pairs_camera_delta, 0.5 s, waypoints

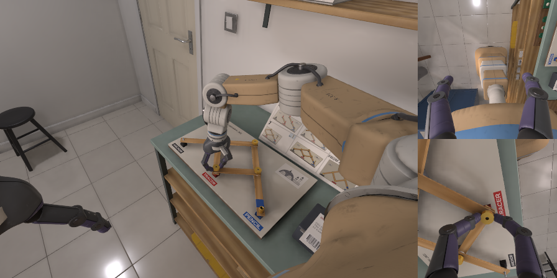R 26 100 744, 0 74 68, -92 26 -28, 20, tips 0 -19 146, 0 18 146. L -210 156 261, 0 75 67, 76 -43 48, 126, tips 0 75 146, 0 -74 147. Base. Head -40 42. Camera 641, 0 -74 -67

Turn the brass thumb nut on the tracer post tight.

R: position x=+0 y=+0 z=+0 rotation rx=-0.2 ry=+49.6 rz=+45.1 grip=-15 thumb thumb_x=+0 thumb_y=+6 thumb_z=-2 index index_x=+0 index_y=-8 index_z=-3 | L: position x=+0 y=+0 z=+0 rotation rx=+0.1 ry=-0.1 rz=+0.1 | base forward=+0 left=+0 turn_left=+0.0 | head pan=+0.1 tilt=+0.0
